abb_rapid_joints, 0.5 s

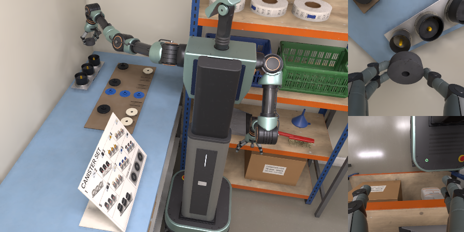R joints -42 5 106 4 -63 -89, 151 -259 605, 0 0 -100, 0 100 0, 126, tips 0 -75 146, 12 74 147, -12 74 147. L joints 60 61 37 24 -90 -80, 465 820 1064, 17 29 -94, -85 53 0, 59, tips 0 39 146, 12 -37 147, -12 -37 147. Torso joints 715. Base. Camera -1280 20 2070, 75 10 -66, 17 -99 3
T_ROB_R: MoveAbsJ [-42.1,5.1,105.7,4.4,-63.1,-88.5], vmax, fine, tool0;
T_ROB_R: g_MoveTo 126.1;
T_ROB_R: Set_thumb [0.0,-74.9,145.6];
T_ROB_R: Set_index [11.5,73.6,146.7];
T_ROB_R: Set_middle [-11.5,73.6,146.7];
T_ROB_L: MoveAbsJ [59.7,60.6,37.1,24.0,-89.5,-79.8], vmax, fine, tool0;
T_ROB_L: g_MoveTo 58.8;
T_ROB_L: Set_thumb [0.0,38.5,145.9];
T_ROB_L: Set_index [11.5,-37.5,146.6];
T_ROB_L: Set_middle [-11.5,-37.2,146.8];
Set_torso [714.7];
Set_base [0.0,0.0,0.0];

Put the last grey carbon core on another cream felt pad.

T_ROB_R: MoveAbsJ [-42.2,5.1,105.7,4.5,-63.0,-88.5], vmax, fine, tool0;
T_ROB_L: g_MoveTo 44.2;
T_ROB_L: Set_thumb [0.0,33.9,145.6];
T_ROB_L: Set_index [11.5,-33.9,146.4];
T_ROB_L: Set_middle [-11.5,-33.7,146.6];
Set_base [27.7,1.4,0.0];
